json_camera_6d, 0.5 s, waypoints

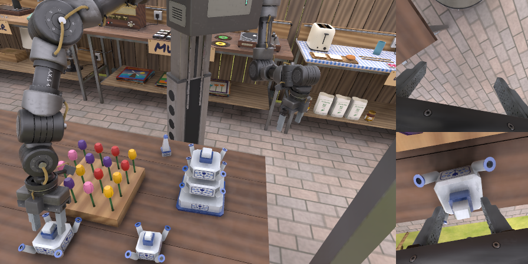R -398 254 651, -10 93 35, 99 12 -6, 60. L 374 -35 1002, -7 81 59, 82 -30 50, 110. Camera 691, 7 -81 -59
{"right": {"position": [-0.398, 0.254, 0.651], "rotation": [0.098, -0.340, 0.935, 0.991, 0.124, -0.059], "gripper": 0.060}, "left": {"position": [0.374, -0.035, 1.002], "rotation": [-0.574, -0.514, 0.638, 0.816, -0.297, 0.496], "gripper": 0.110}}

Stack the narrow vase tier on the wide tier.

{"right": {"position": [-0.399, 0.262, 0.658], "rotation": [0.100, -0.342, 0.934, 0.991, 0.120, -0.062], "gripper": 0.027}, "left": {"position": [0.374, -0.035, 1.002], "rotation": [-0.573, -0.514, 0.638, 0.817, -0.296, 0.496], "gripper": 0.110}}
